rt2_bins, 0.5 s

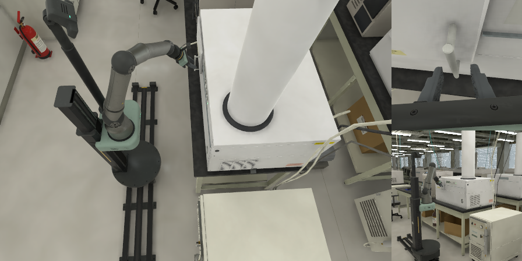R 494 349 1040, 65 12 -75, 19 -98 0, 40. Base. Camera 432 -654 2174, 4 43 -90, 100 -5 2

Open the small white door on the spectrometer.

0 133 129 128 128 129 127 162 128 128 128
